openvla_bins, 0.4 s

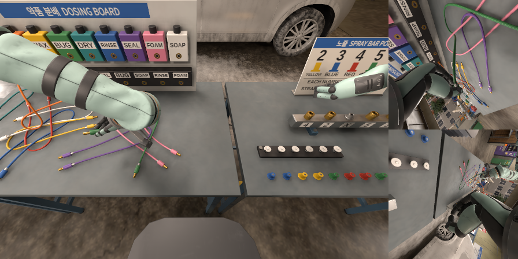R 347 -111 393, 1 -30 95, -94 31 11, 0, tips 15 31 90, 16 48 92, 5 37 63. L -272 4 414, -83 53 19, 20 59 -78, 6, tips 16 -31 105, 15 -51 93, 4 -50 106. Base. Head 0 45. Camera 1329, 0 -59 -81

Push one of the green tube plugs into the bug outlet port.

128 128 128 128 128 128 0 128 128 128 128 128 128 128 128 128 127 73 124 126 167 200 0 128 128 128 128 128 128 128 128 128 128 128 128 128 128
